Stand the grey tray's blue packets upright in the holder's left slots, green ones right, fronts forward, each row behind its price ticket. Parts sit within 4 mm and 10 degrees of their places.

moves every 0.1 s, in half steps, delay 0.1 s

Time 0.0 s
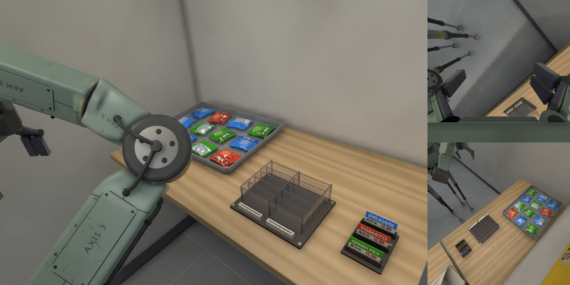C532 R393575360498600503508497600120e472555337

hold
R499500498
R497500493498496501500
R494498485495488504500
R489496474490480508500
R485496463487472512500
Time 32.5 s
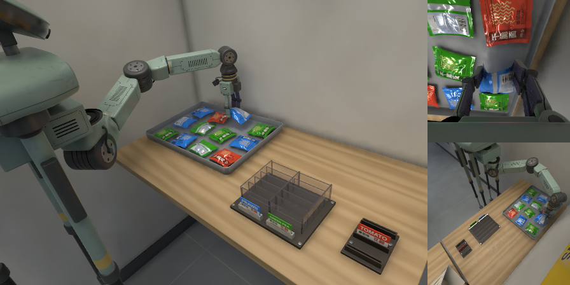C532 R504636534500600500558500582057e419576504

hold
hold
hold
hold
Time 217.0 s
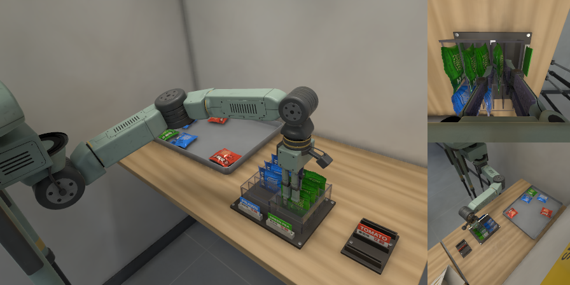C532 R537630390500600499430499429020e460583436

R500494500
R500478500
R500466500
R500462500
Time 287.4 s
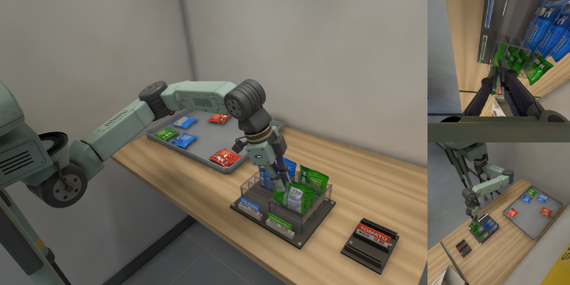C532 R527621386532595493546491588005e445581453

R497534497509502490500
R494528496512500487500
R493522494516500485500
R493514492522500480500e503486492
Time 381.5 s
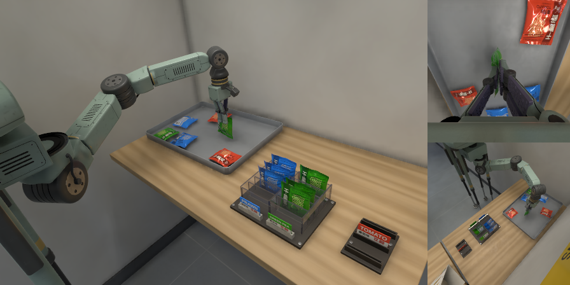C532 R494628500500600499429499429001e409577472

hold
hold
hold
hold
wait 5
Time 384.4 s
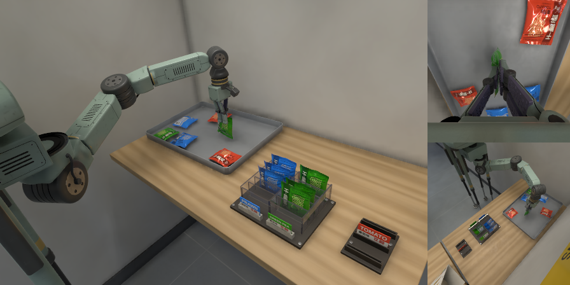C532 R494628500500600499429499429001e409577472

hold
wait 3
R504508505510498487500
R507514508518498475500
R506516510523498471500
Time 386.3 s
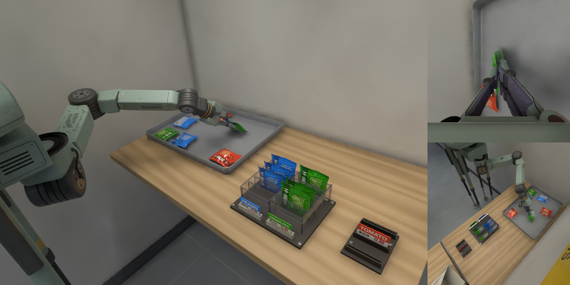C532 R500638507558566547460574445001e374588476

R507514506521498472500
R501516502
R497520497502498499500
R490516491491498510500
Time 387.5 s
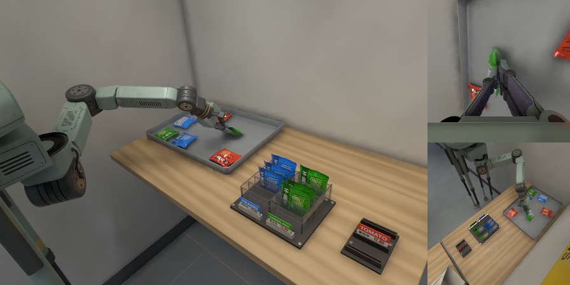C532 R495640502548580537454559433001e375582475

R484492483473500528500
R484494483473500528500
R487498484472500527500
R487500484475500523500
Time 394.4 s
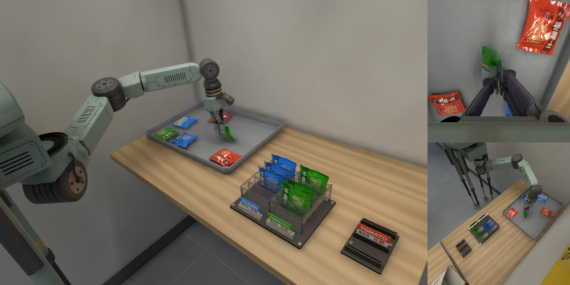C532 R491637497507600494438500421001e400580475

R512496513494514507500
R513496510495514504500
R507498506
hold
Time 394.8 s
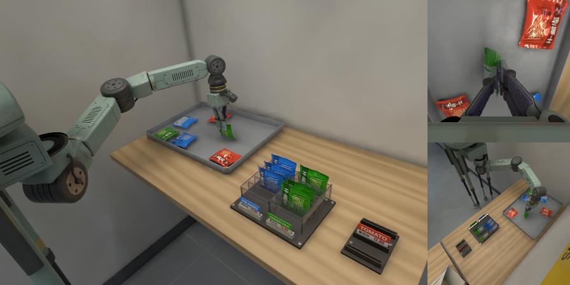C532 R493635500502599490431494428001e408581473

R500500500500500500500
hold
hold
hold
hold
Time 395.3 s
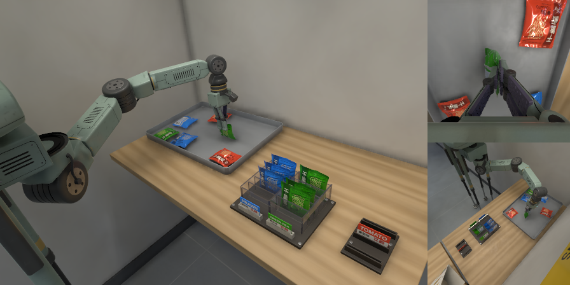C532 R493635500502599489430493429001e408581473

hold
hold
hold
hold
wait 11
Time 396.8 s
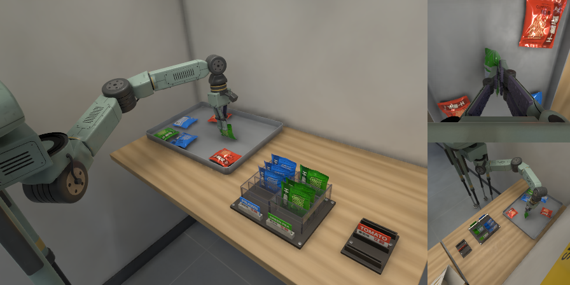C532 R493635500502599489430493429001e408581473

hold
hold
hold
hold
hold
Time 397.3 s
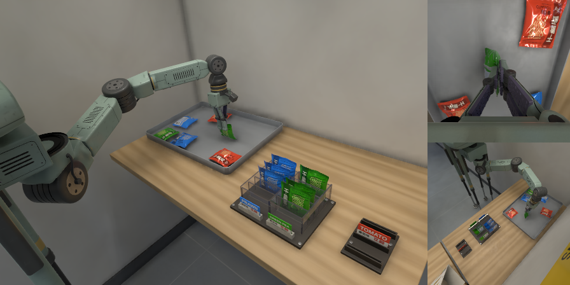C532 R493635500502599489430494429001e408581473

hold
hold
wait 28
R501492502
R503482501502500499500
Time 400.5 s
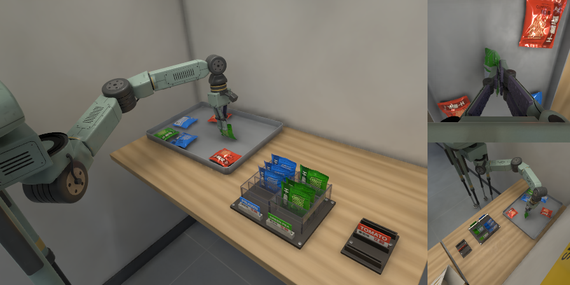C532 R493635500502599489430493429001e408581473

R503474503506496498500
R503472503509494496500
R502472504507494497500
R503474501506494498500
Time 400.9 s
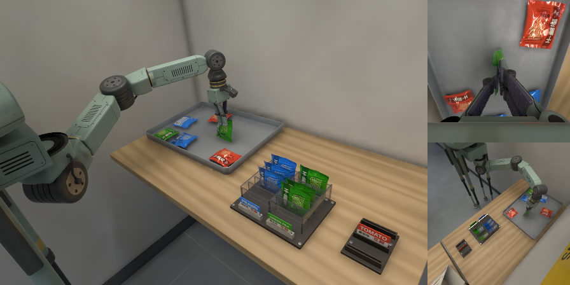C532 R494629501504600494432498427001e407578472

R503484501
hold
R500500500
hold
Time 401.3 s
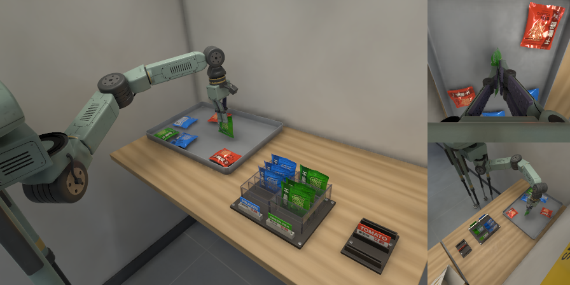C532 R494627501505600495434500425001e407576472

hold
hold
hold
hold
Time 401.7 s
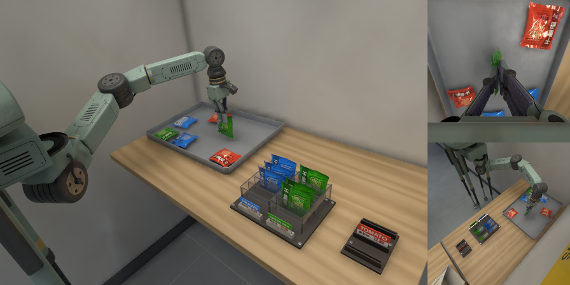C532 R494627501505600495433500425001e407576472

hold
hold
hold
hold
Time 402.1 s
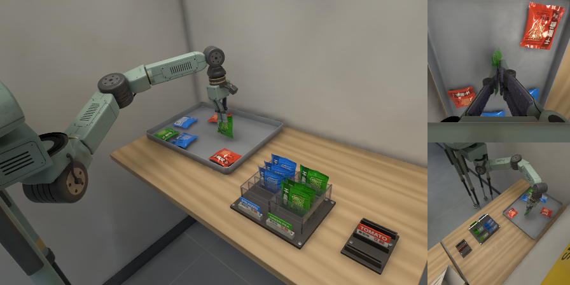C532 R494627501505600495433500425001e407576472

hold
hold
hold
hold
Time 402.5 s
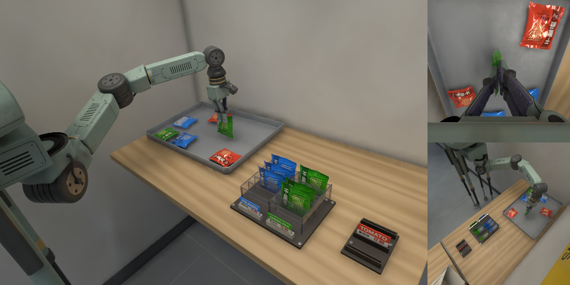C532 R494627501505600495433500425001e407576472

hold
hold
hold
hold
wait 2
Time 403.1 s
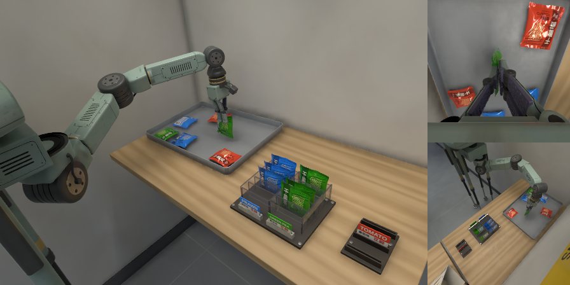C532 R494627501505600495433500425001e407576472

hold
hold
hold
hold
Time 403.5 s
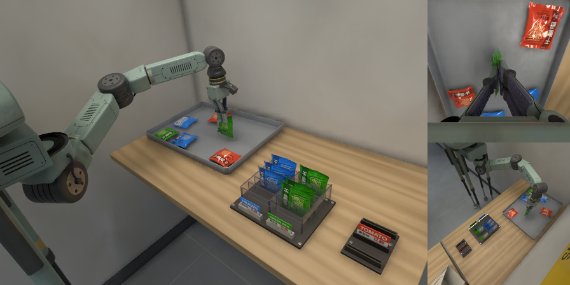C532 R494627501505600495433500425001e407576472

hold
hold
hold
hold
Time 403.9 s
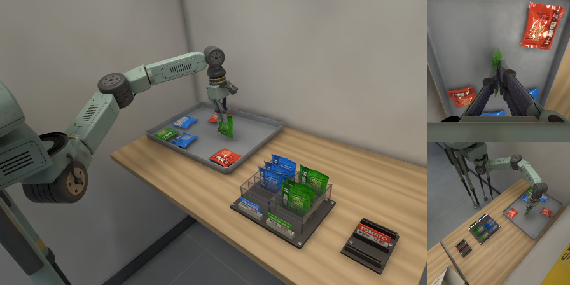C532 R494627501505600495433500425001e407576472

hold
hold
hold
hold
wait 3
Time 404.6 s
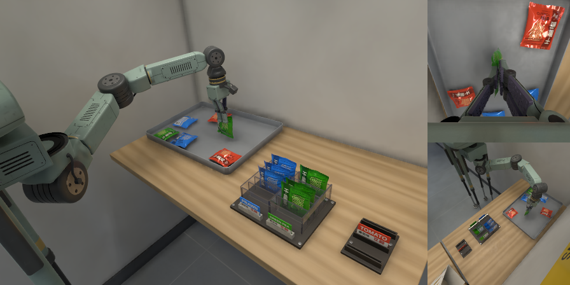C532 R494627501505600495433500425001e407576472

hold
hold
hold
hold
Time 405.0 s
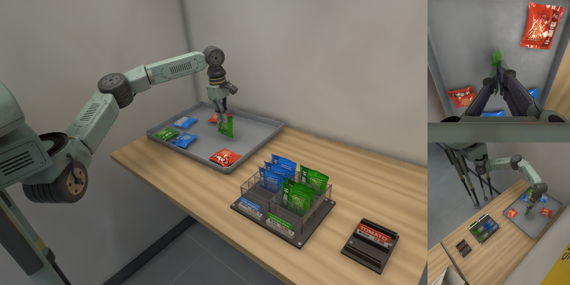C532 R494627501505600495433500425001e407576472

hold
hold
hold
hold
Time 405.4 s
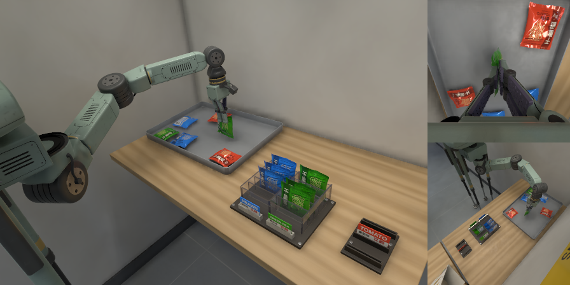C532 R494627501505600495433500425001e407576472

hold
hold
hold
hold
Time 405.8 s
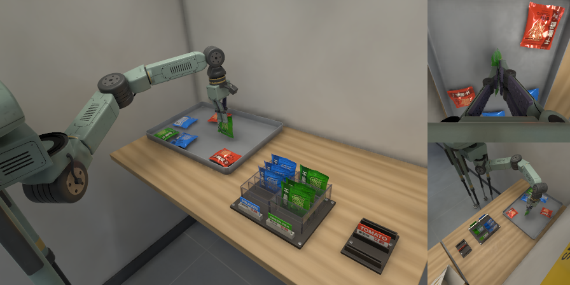C532 R494627501505600495433500425001e407576472

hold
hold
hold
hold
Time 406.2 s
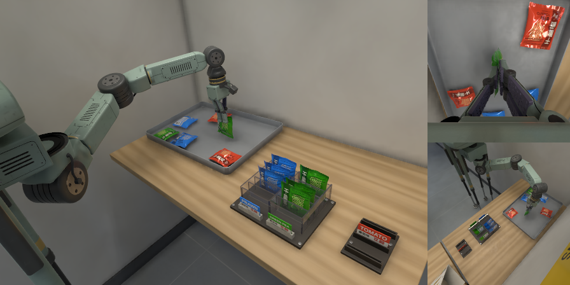C532 R494627501505600495433500425001e407576472

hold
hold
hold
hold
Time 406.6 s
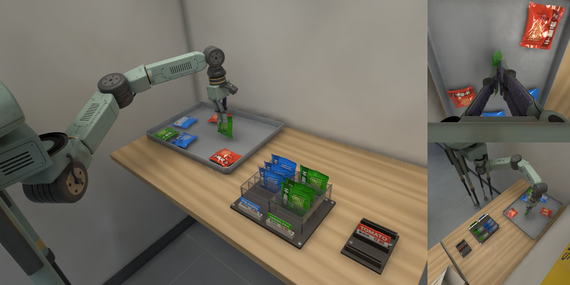C532 R494627501505600495433500425001e407576472

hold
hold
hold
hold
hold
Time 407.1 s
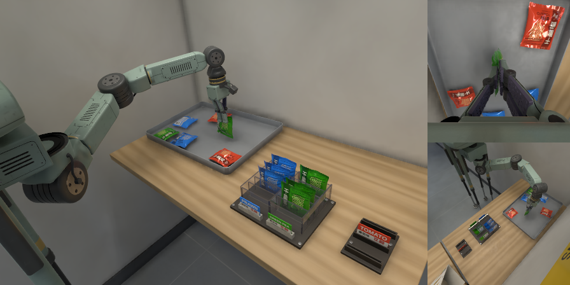C532 R494627501505600495433500425001e407576472

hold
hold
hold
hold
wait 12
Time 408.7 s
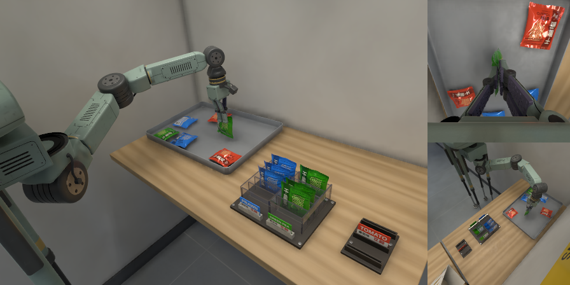C532 R494627501505600495433500425001e407576472

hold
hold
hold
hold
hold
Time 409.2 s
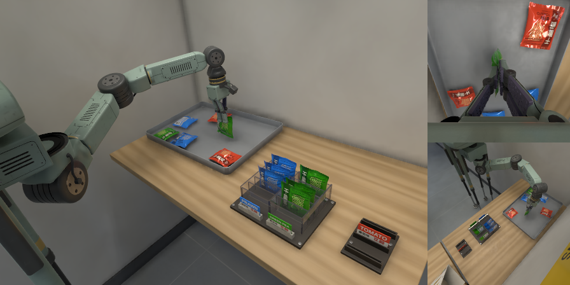C532 R494627501505600495433500425001e407576472

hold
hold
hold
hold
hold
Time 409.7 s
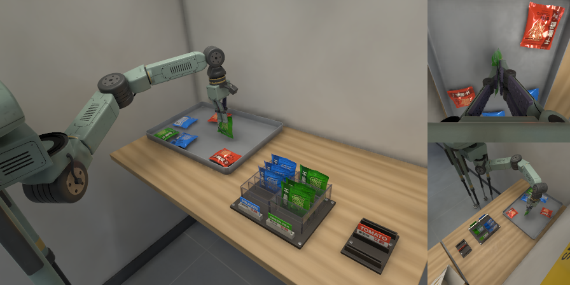C532 R494627501505600495433500425001e407576472

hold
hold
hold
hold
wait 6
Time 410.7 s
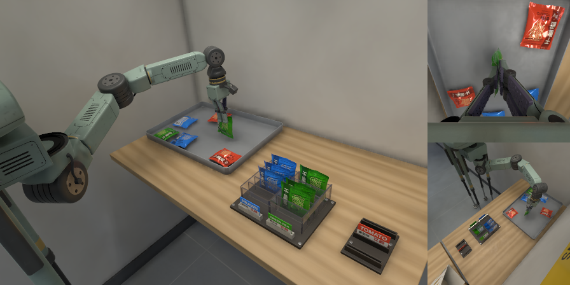C532 R494627501505600495433500425001e407576472

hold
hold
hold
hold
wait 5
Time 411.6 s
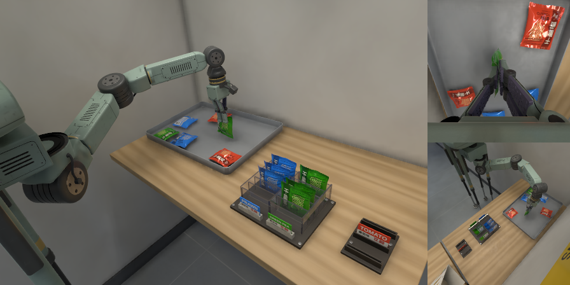C532 R494627501505600495433500425001e407576472

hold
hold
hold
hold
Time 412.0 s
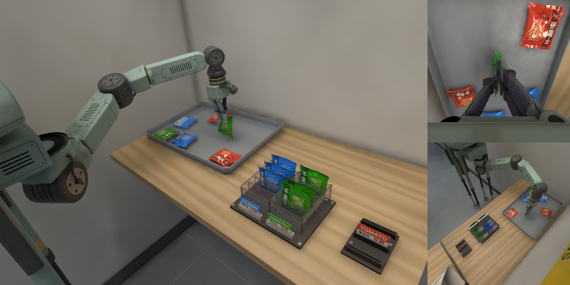C532 R494627501505600495433500425001e407576472

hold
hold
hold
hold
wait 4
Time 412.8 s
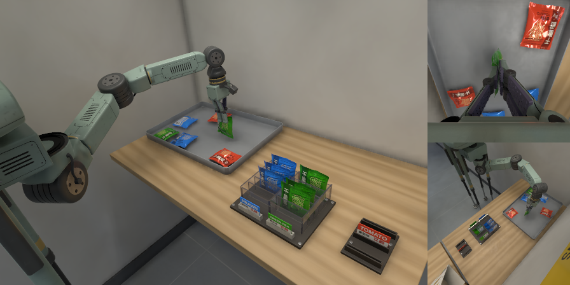C532 R494627501505600495433500425001e407576472

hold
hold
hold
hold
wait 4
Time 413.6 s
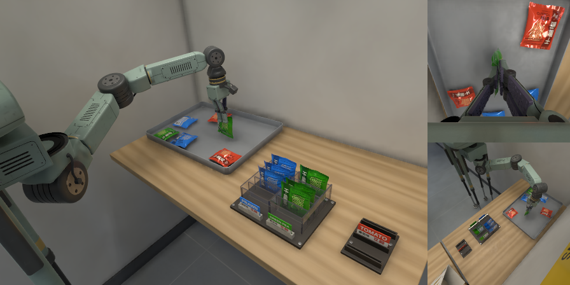C532 R494627501505600495433500425001e407576472

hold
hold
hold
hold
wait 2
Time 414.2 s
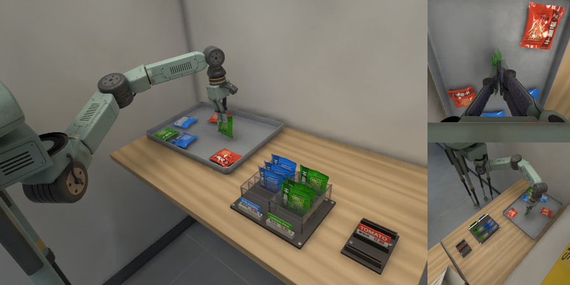C532 R494627501505600495433500425001e407576472

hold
R507464475
R516428450
R520410433
R520420432
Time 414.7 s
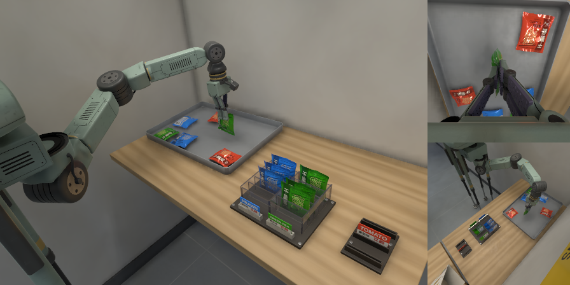C532 R496620496505600495433500425001e408573471

R520436423
R521452409
R523470398
R522488394e512492493
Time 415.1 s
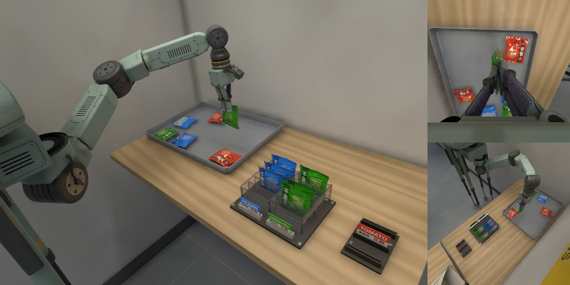C532 R500605476505600496433500425001e410563466

R520496395e516506498
R520496395
R520496395
R520496390
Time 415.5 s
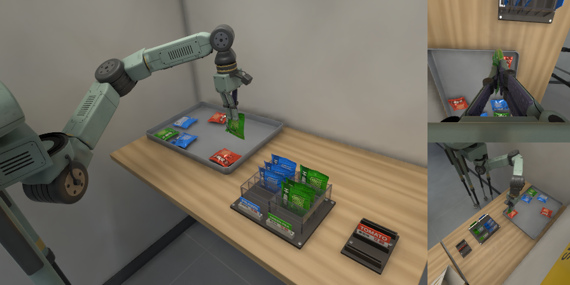C532 R504604457505600496434500425001e413563465

R519496393e539510490
R520496390e547514487
R520498395
R520496395
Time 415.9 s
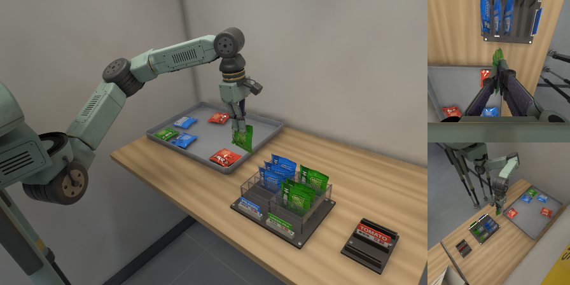C532 R508603434505600496433500425001e421564462

R519496393
R521496397e560512471
R526498394e568518466
R535500400
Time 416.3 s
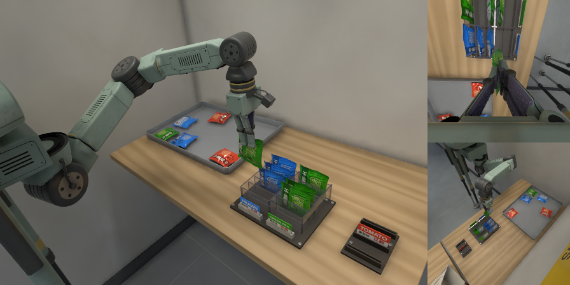C532 R512602409505600496433500425001e435564454

R550502404
R561506410
R569518420
R568528433
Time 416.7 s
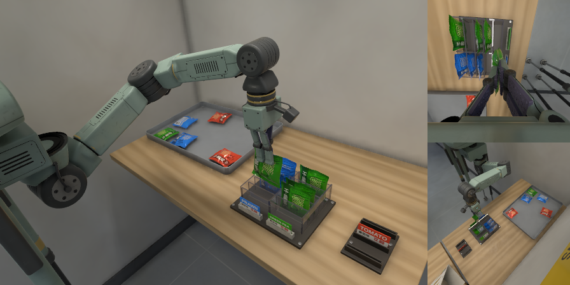C532 R521603391504600495433499425001e446563444

R550544458
R526552483
R509536501
R503514501
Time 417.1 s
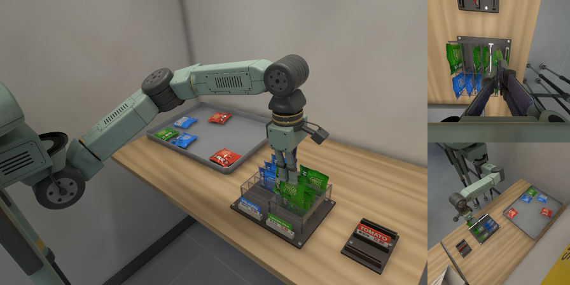C532 R532611381504600496433499425001e456567434

hold
hold
hold
hold
